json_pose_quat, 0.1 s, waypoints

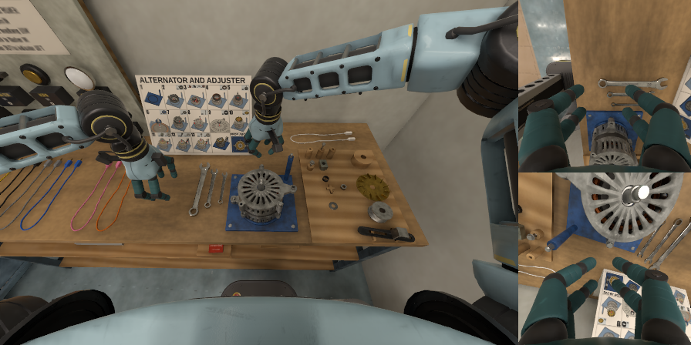R 501 -9 179, 17 5 -98, -32 95 0, 21, tips 19 -19 131, 19 18 131, -19 18 131, -19 -18 131. L 379 260 164, 1 0 -100, 100 0 1, 55, tips 19 35 132, 19 -36 131, -19 -35 131, -19 35 131. Base. Head 0 54. Camera 126 2 577, 58 0 -81, 0 -100 0
{"right": {"position": [0.501, -0.009, 0.179], "rotation": [0.087, -0.162, 0.983, 0.012], "gripper": 0.021, "thumb": [0.019, -0.019, 0.131], "index": [0.019, 0.018, 0.131], "middle": [-0.019, 0.018, 0.131], "ring": [-0.019, -0.018, 0.131]}, "left": {"position": [0.379, 0.260, 0.164], "rotation": [0.003, 0.708, 0.706, 0.001], "gripper": 0.055, "thumb": [0.019, 0.035, 0.132], "index": [0.019, -0.036, 0.131], "middle": [-0.019, -0.035, 0.131], "ring": [-0.019, 0.035, 0.131]}, "base": [0.000, 0.000, 0.000], "head": [0.001, 0.950]}

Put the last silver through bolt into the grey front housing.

{"right": {"position": [0.523, -0.057, 0.184], "rotation": [0.074, -0.529, 0.844, 0.045], "index": [0.019, 0.019, 0.131], "ring": [-0.019, -0.019, 0.131]}, "left": {"position": [0.379, 0.259, 0.164], "rotation": [0.002, 0.708, 0.706, -0.002], "thumb": [0.019, 0.036, 0.131], "index": [0.019, -0.035, 0.131], "middle": [-0.019, -0.034, 0.131], "ring": [-0.019, 0.034, 0.131]}, "head": [0.000, 0.950]}
